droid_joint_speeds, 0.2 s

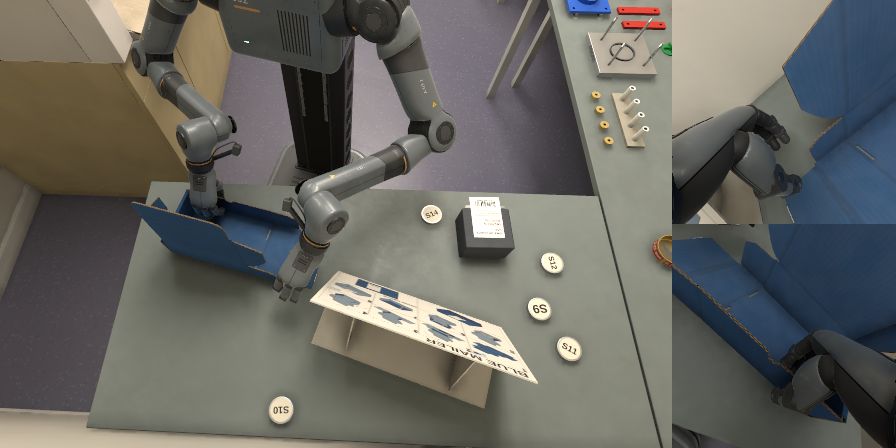R joints 8 38 -48 126 11 -84 51, 424 -102 39, -20 -3 -98, 97 14 -20, 15, tips 17 31 123, 25 63 125, 6 61 125, -14 62 121. L joints 15 40 -30 111 29 -64 38, 573 160 83, -2 -18 -98, -99 15 -1, 48, tips 17 -15 124, 26 -79 125, 6 -79 124, -16 -80 121. Torso joints 652. Base. Camera 813 361 1020, -39 -13 -91, -30 95 -1

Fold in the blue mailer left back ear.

[-0.06, 0.00, -0.04, -0.15, -0.07, 0.20, -0.01, 0.92, 0.000, 0.013, 0.000, -0.001, -0.014, 0.000, 0.000, -0.024, 0.004, 0.002, -0.019, 0.000, 0.07, -0.27, -0.23, -0.42, -0.26, 0.26, 0.02, 0.50, 0.000, 0.000, 0.000, 0.000, 0.000, 0.000, 0.000, 0.000, 0.000, 0.000, 0.000, 0.000, 0.000, 0.000, 0.000, 0.00]
